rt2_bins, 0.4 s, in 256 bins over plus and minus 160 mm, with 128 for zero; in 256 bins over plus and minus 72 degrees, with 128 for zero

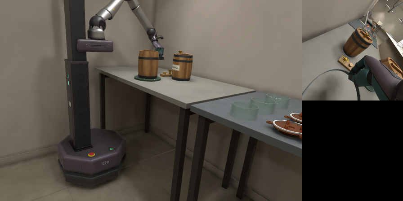R 566 -88 941, 0 -1 -100, 1 -100 1, 0, tips 16 43 124, 18 54 125, 6 50 125, -10 43 56, -22 42 51. Base. Camera -486 -1409 1073, 57 76 -29, 81 -58 6

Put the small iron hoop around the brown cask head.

0 88 87 197 125 128 130 255 127 128 128 129 129 129 128 128 128 128 128 128 128 128 128 128 128 128
